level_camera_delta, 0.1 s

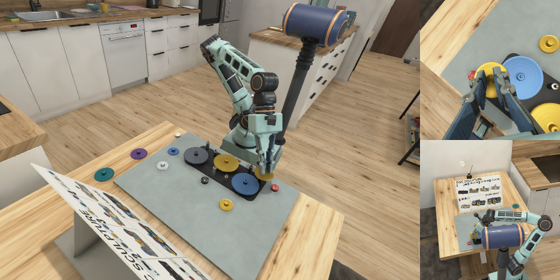R 234 506 525, 13 87 -48, -97 0 -25, 15. Base. Camera 1372, 5 61 79, 100 -9 0

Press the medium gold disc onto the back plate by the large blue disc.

R500501513502499500485
